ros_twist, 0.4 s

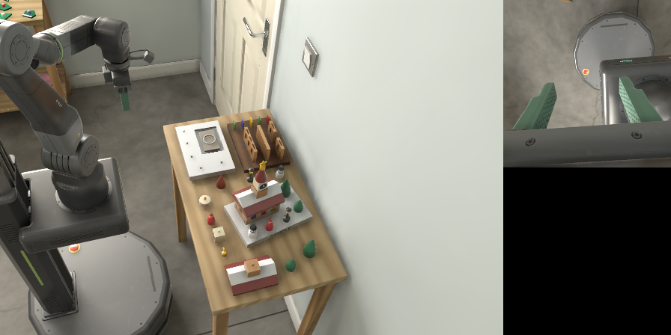R 228 158 299, 0 1 -100, 0 -100 -1, 70. Base. Camera 210 -938 1273, 24 59 -77, 95 -30 7

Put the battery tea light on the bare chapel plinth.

twist: {linear: {x: 0.107, y: -0.217, z: 0.000}, angular: {x: 0.00, y: 0.00, z: 0.00}}
gripper: {position: 0.070}
cmd_vel: {linear: {x: 0.000, y: 0.000}, angular: {z: 0.000}}
